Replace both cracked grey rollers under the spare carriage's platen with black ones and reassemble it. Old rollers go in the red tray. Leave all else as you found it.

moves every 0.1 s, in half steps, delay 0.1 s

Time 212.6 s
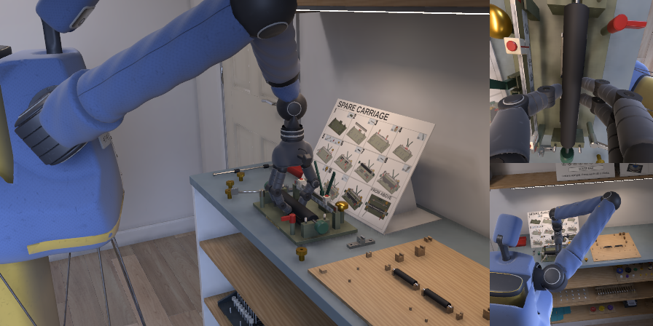C517 R528634590500600500407500464025t500475676i515523677m485523678e507502492

R496448503
R495446509500502500500
R493448519500504500500e487472508
R486462542500512500500e501476532
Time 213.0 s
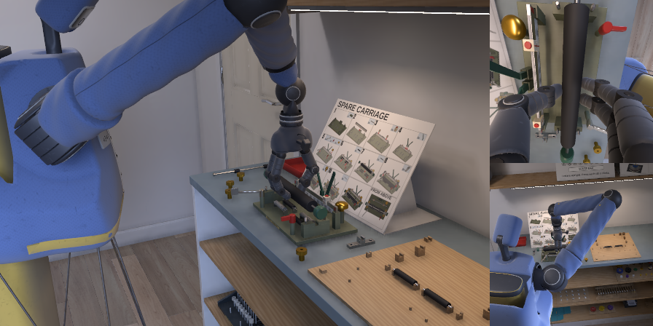C517 R527623591500600500406500465025t500475676i515523677m485523678e504497492

R475480566500518500500e516488554
R469492589500524500500e527500573
R464496602500528500500e529502587
R461496609500532500500e528502597
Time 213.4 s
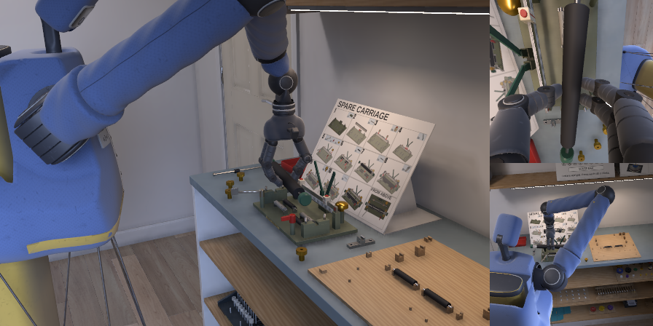C517 R522621605500600500402500478025t500475676i515523677m485523678e507494502

R461494609500532500500e526504595
R461494609502530500500e522506596
R461496607502530500500e518508596
R463496608502532500500e516510599
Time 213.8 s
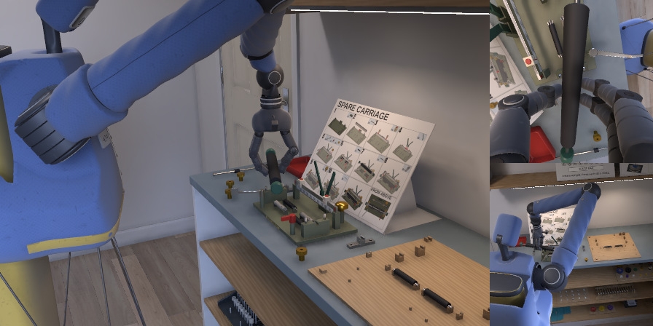C517 R514621630500600499400500504025t500475676i515523677m485523678e513494529

R461496609500532500500e514514599
R463498604500530500500e510516596
R464502598502528500500e507518590
R473514577502522500500e508522570
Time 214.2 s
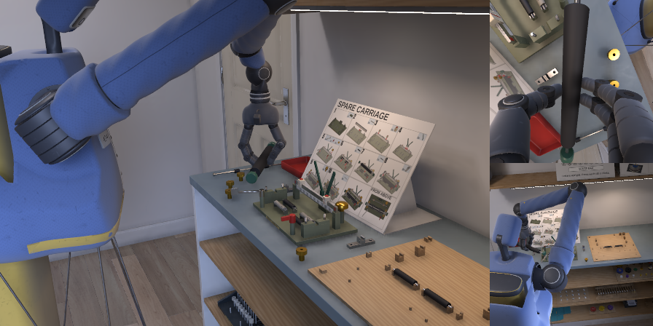C517 R506622652500600499403501525025t500475676i515523677m485523678e515497550

R481530553502516500500e512530553
R488556530e519544536
R494572515502504500500e522552527
R497574507e523552519
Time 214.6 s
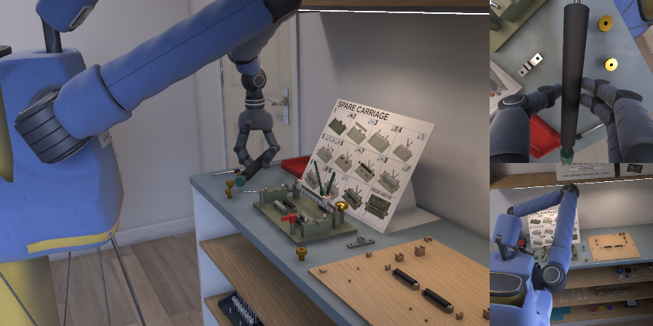C517 R504631660500600500405500533025t500476676i515523677m485523678e516501558

R496558503e518542512
R496536501e513530506
R498524500t500517494i500487496m500486496e508520503
R498508500t500506498i500495499m500495499
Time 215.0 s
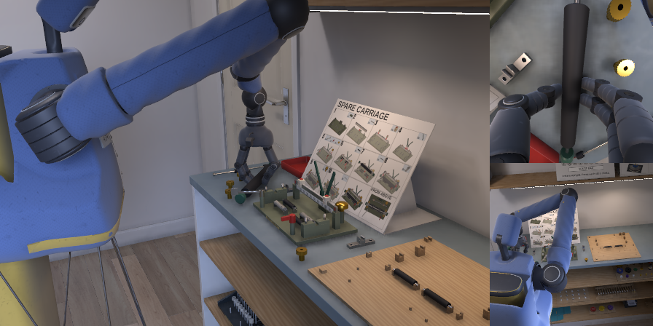C517 R504643660500600500406500533025t500475676i515523677m485523678e520511562

Rt500499500i500501500m500501500
Rt500498500i500502500m500502500
R498498502t500497500i500503500m500503500
Rt500497500i500503500m500503500
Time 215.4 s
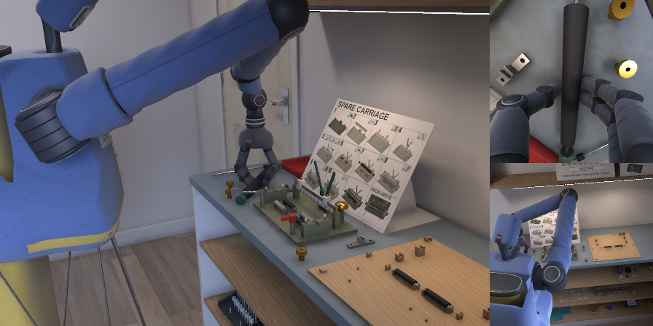C517 R504643660500600500406500533030t500473676i515525678m485525678e520511562

Ri500503500
Rm500503500
Rt500499500i500502500
Rt500499500
Rt500499500
Rt500499500i500501500
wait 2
R498472500
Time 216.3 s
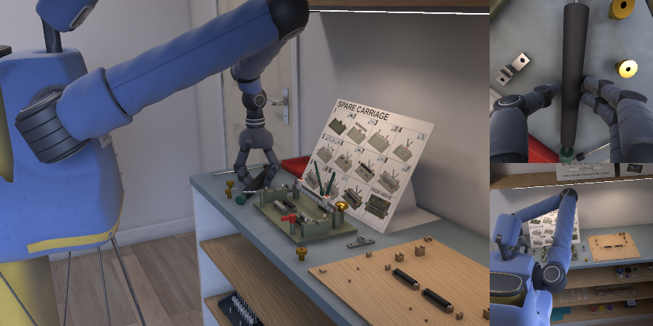C517 R504643660500600500406500533038t500469676i515530678m485529678e520511562

R498442498
R501416490
R502412475498498500500t500503500i500496500m500495500e478446461
R506424461497488494500t500511500i500488500m500488500e474442457
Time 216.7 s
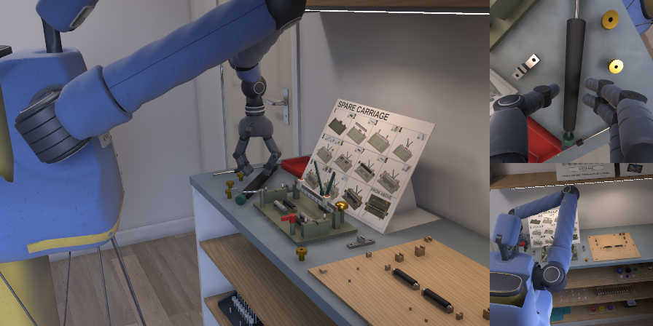C517 R504631658501600501406500533038t500469676i515530678m485529678e518505558

R510448444496476488500m500488500e473446455
R511474426496468484500t500510500i500490500m500494500
R517486409495466482500t500504500m500495500
R518496398495464482500i500498499m500497499e484474417
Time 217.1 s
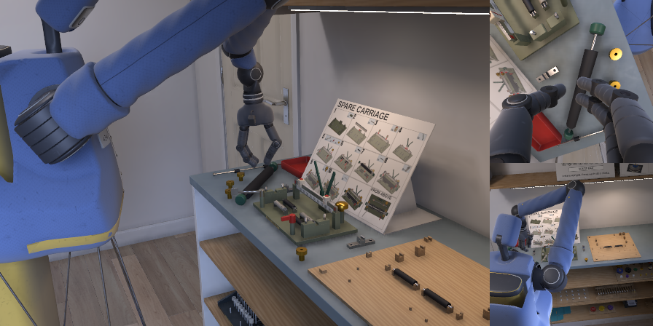C517 R507622645509600499402509516015t500481676i515518678m485519678e513493548

R518498398497464482500t500507497i500494498m500491497e483478410
R518498398499466480500t500502499i500498499m500498499
R519498396501466480500t500506498i500495499m500495499
R517498396501466482500t500509497i500493498m500494498e482506373
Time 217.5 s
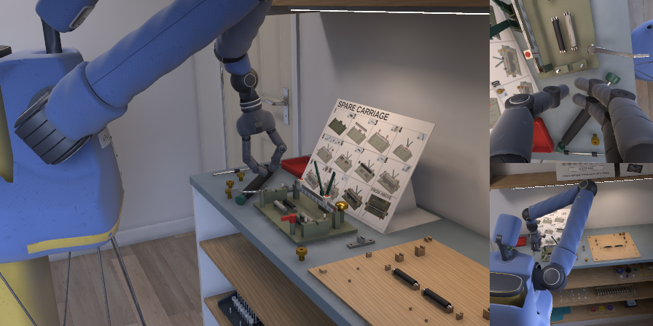C517 R513622621524597504404524488006t500485675i515514677m485513677e508489522

R518500398501466482500t500508497m500494498e476514366
R514502419502470484500t500495503i500505502m500505502e479520384
R509510440502476488500t500491504
R505524465501486494500
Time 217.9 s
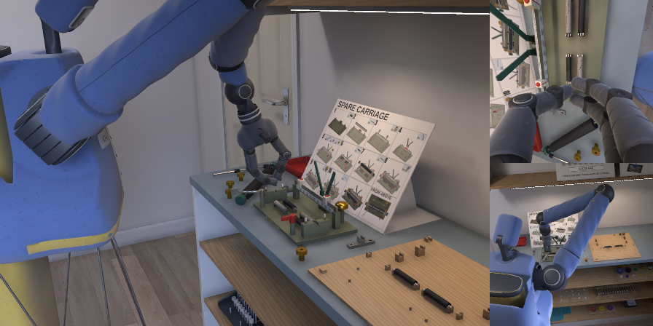C517 R516622604532594511411534469000t500488674i515511677m485511677e505491502

R503542479i500503501
R501550494
R498548500e523534507
R496526501
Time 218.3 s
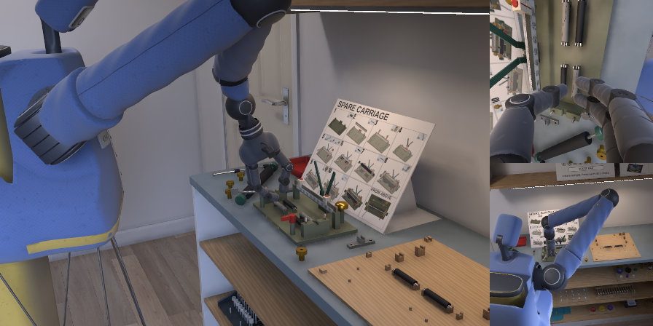C517 R517632600533594513413535466010t500483676i515516678m485516678e508500497

R496508501
hold
hold
hold
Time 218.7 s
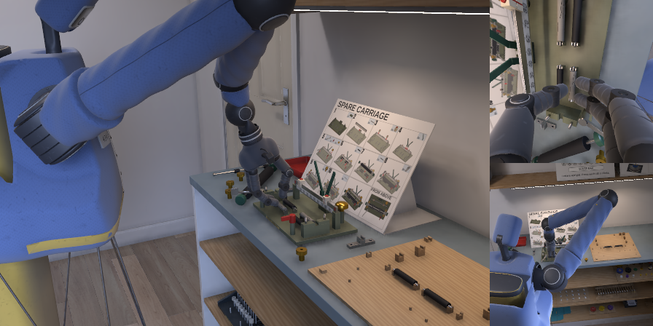C517 R517634600533594513413535466010t500483676i515516678m485516678e509500497

hold
hold
hold
R498496502
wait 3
R498500502
R498504502
R500508502
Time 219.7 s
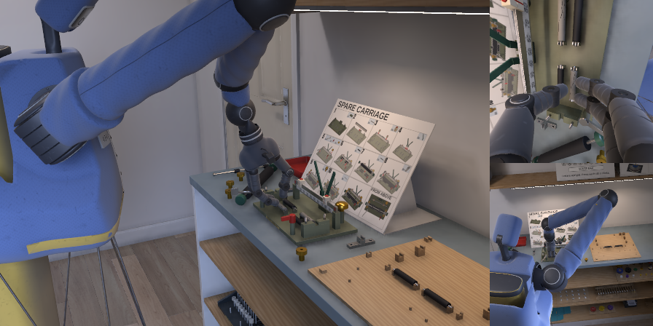C517 R517634600533594513413535466010t500483676i515516678m485516678e509501498

R500508502
R500508502
R498508502
R498508502
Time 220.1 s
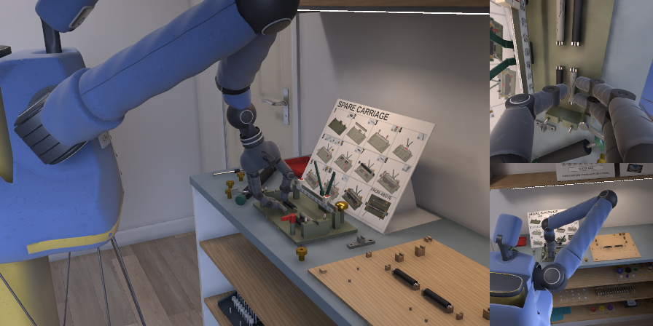C517 R518636600533594513413535466010t500483676i515516678m485516678e510502498

R498506502
R500506502
R500508502
R500508502
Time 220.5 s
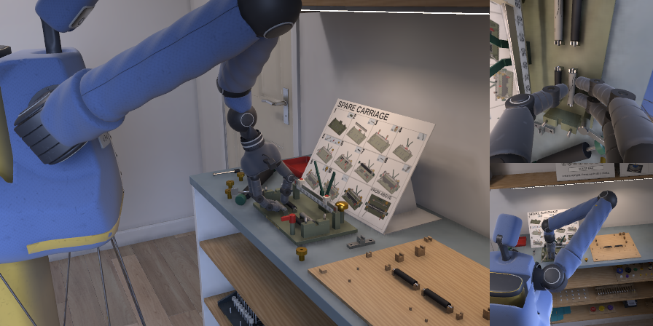C517 R518638600533594513413535466010t500483676i515516678m485516678e511504498

R500506502
R498504502
hold
R498498502
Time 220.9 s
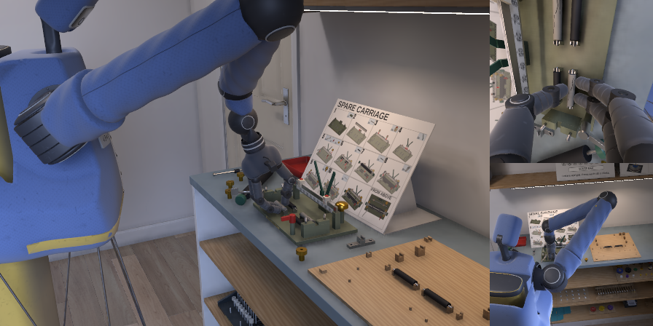C517 R518639601533593513413536466010t500483676i515516678m485516678e512505499

hold
hold
hold
hold
hold
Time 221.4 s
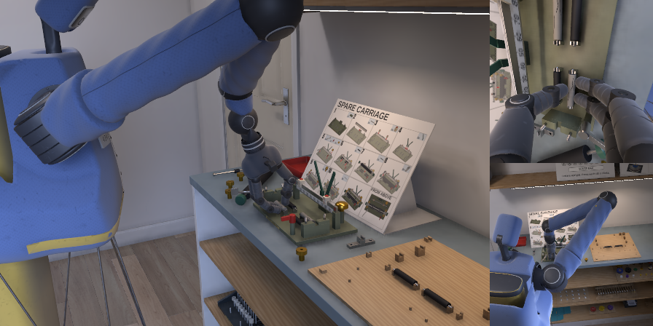C517 R518639601533594513413535466011t500483676i515516678m485516678e512505499

R496498501i500495500m500495500
hold
Ri500495500m500494500
Rt500503499i500499499m500499499
Rt500505498i500499498m500498498
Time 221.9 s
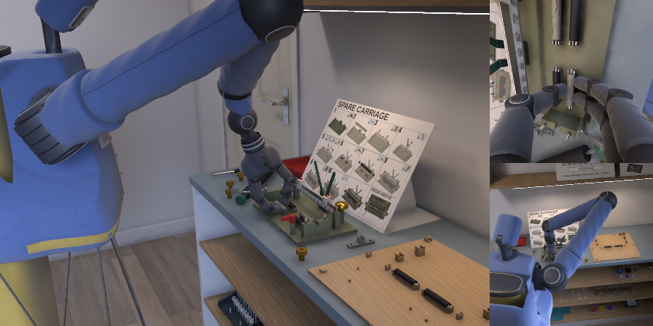C517 R518639600533594513413535466009t500482677i515513679m485513679e512505498

hold
Rt500506499i500497499m500496499
Rt500505499i500496499m500496499
hold
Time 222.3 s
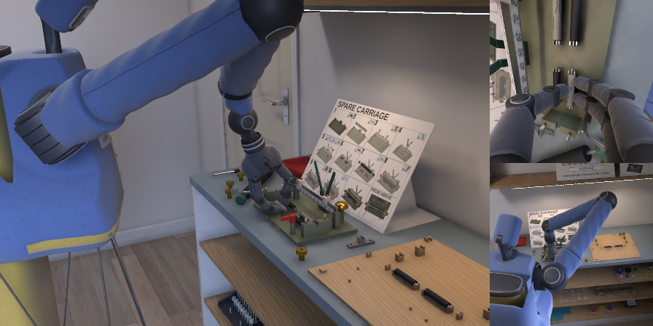C517 R518639601533594513413535466008t500484676i515514678m485514678e512505498

hold
R498498502
hold
R498492502
R498486502
R496472503
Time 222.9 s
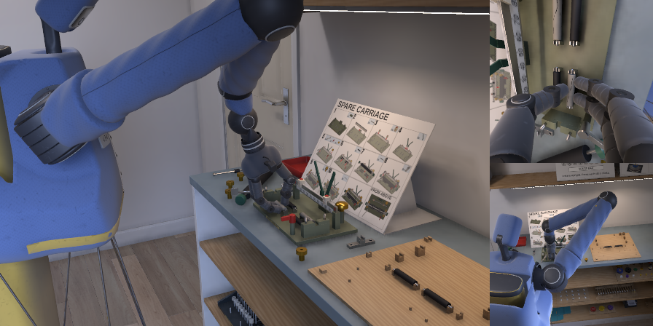C517 R518639601533594513413535466008t500484677i515514678m485514679e511504498

R496460503
R499444504
R499432508e471460484
R501434522500506500500e475454510
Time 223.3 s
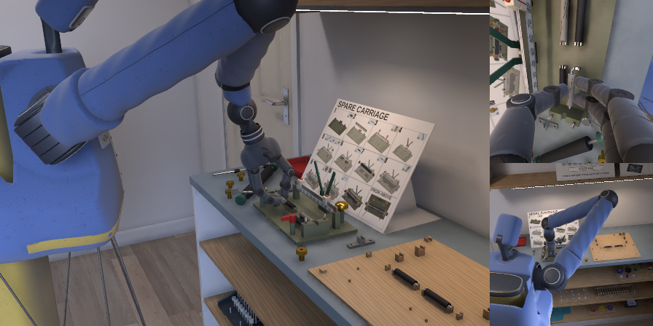C517 R518630601533593513413536466008t500484677i515514678m485514679e507498496

R502454540498516502500
R505476562497526507500
R508488582497534508500
R509496592497540510500e522488622
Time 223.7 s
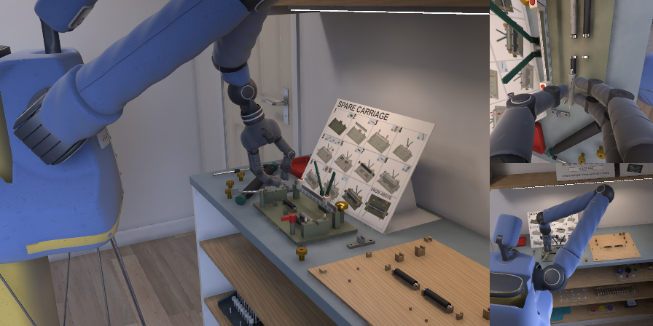C517 R519622608532594509409534475008t500484677i515514678m485514679e506491506

R508498594499540510500e518494623
R508496594499538508500
R508496594501540508500
R510498594501540508500
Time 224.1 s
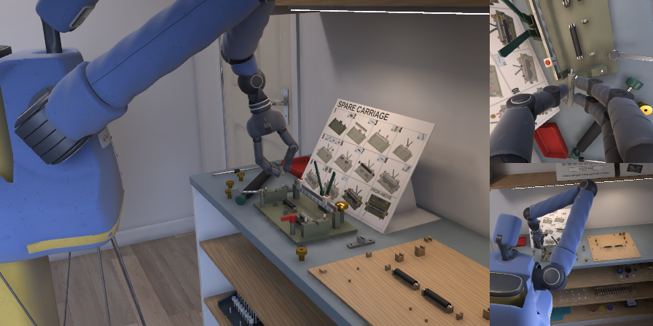C517 R521622629526597498404526505008t500484677i515514678m485514679e511490537

R510498594501538508500e512520593
R510498594503538508500e509522590
R512496593503540508500e508526584
R513498591505538509500e502520581
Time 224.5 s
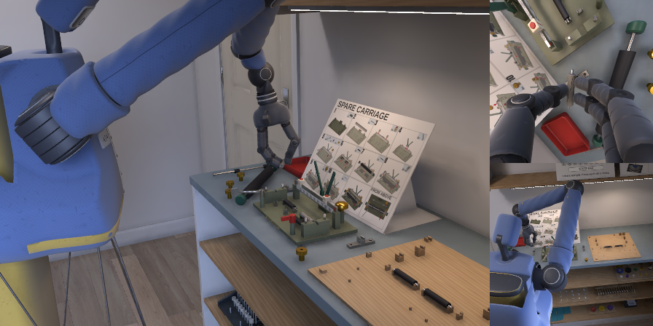C517 R523622646520598494407521529008t500484677i515514678m485514679e512493552

R517498590505538509500e488502585
R523496588507538507500e489506578
R525496589507540505500e498526571
R529498587507538505500e507544564
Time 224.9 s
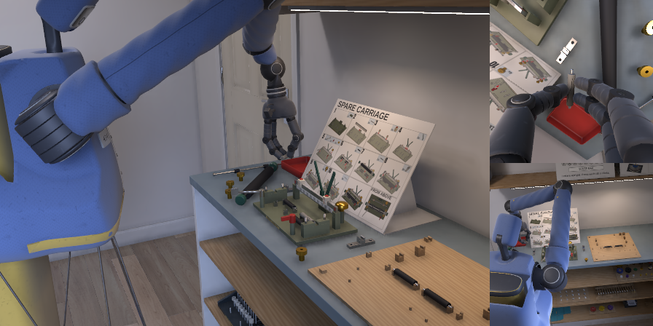C517 R527621665511599492418513555008t500484677i515514678m485514679e511494570

R533498586507538507500e507546564
R536500582509538505500e505544562
R538498581509540505500e503544560
R535502574508538503500
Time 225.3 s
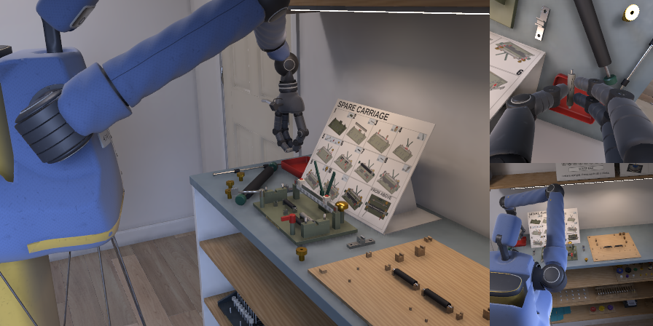C517 R535622685503600495439506579008t500484677i515514678m485514679e511505586

R530506564508534503500
R521520547506524501500
R515530532504514499500
R507540519
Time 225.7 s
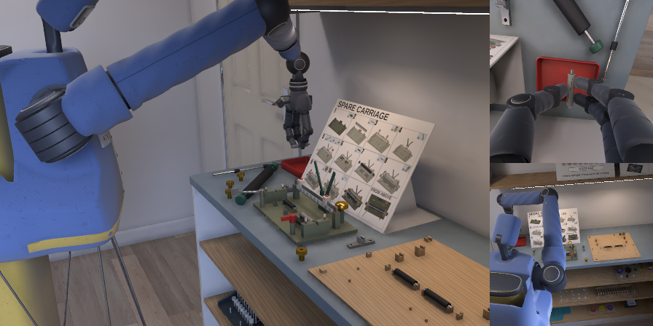C517 R541624697500600499457501590008t500484677i515514678m485514679e512513594

R501542508502502498500
R498532502
hold
R498500498
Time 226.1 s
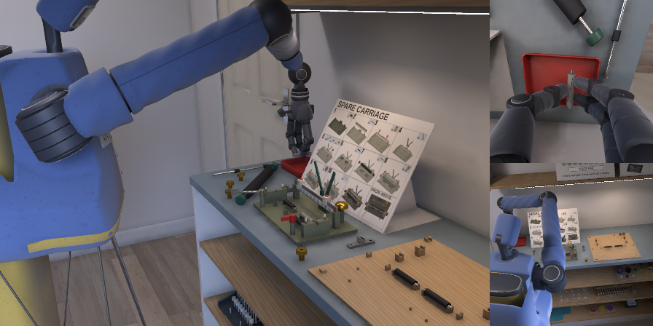C517 R541632699500600500458501591008t500484677i515514678m485514679e513517596

hold
hold
hold
Ri500497499m500495498
R498498498
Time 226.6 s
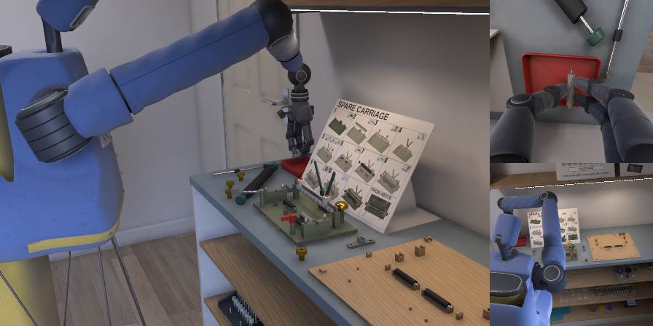C517 R541632699501600500458500591008t500484677i515514678m485514679e514518595

hold
hold
hold
R498516498
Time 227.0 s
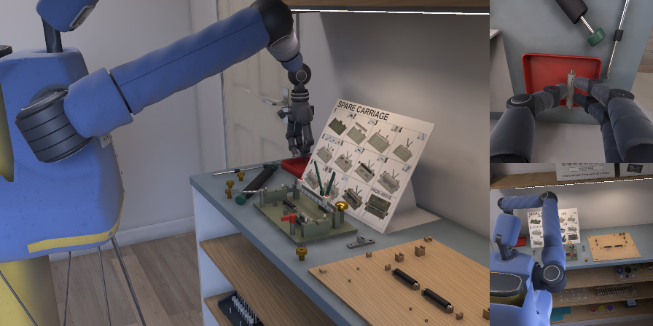C517 R542632698501600500458500591008t500484677i515514678m485514678e514518595

R497532496500502502500
R497538496e507526505
R498528498
R496522501
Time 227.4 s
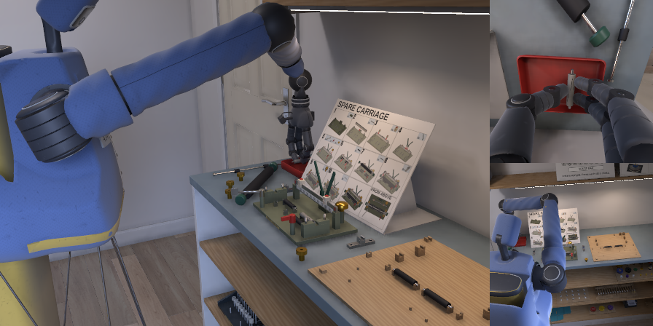C517 R542638698500600500459500591008t500484677i515514678m485514678e515521595

R496518501t500504499i500498500m500497499
R498512500t500501500i500499500m500499500
Rt500499500i500501500m500501500
Rt500498500i500502500m500502500
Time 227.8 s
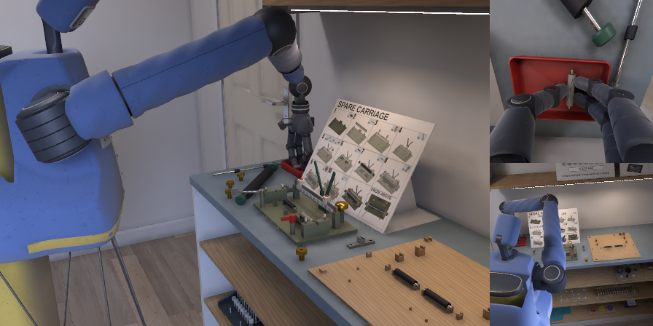C517 R541642698500600500459500591009t500483677i515515679m485514679e515523595

Rt500497500i500503500m500503500
hold
Rt500499500m500502500
hold
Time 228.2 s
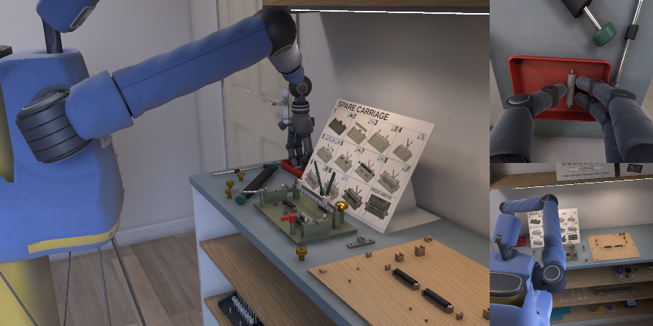C517 R541642698500600500459500591015t500480677i515517679m485517679e516523595

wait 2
R498472500
R498444498
R493420491
R483414478500498500500i500501499m500501499
